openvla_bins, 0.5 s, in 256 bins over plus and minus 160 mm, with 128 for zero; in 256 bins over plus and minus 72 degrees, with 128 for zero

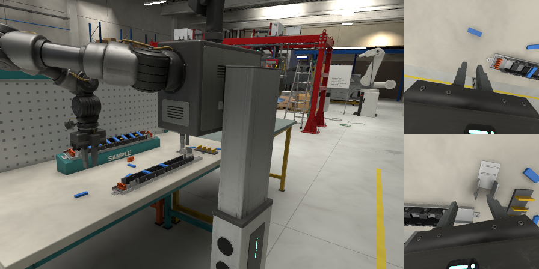R -101 58 1494, -4 97 23, 30 -20 93, 67. L -403 105 917, -4 97 23, 56 -17 81, 22. Base. Camera 476, 4 -97 -23

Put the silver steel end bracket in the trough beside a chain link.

125 128 159 127 159 135 155 128 128 128 128 128 128 52 128 128 128
